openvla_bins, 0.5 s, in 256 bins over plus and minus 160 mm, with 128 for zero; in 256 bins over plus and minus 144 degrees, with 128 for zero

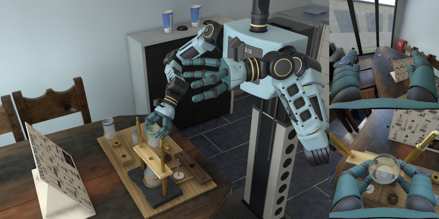R -44 99 1310, -46 89 -7, -73 -33 60, 44, tips 19 -30 130, 19 30 131, -19 31 131, -19 -30 131. L 69 -77 797, -99 16 -3, -11 -53 84, 112, tips 19 66 131, 19 -66 131, -19 -66 131, -19 66 131. Base. Camera 992, -6 -86 -51

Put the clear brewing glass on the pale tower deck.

121 152 105 128 126 127 66 128 128 128 128 128 128 128 128 128 128 128 128 128 129 127 128 128 128 255 128 128 128 128 128 128 128 128 128 128 128 128 128 128 128
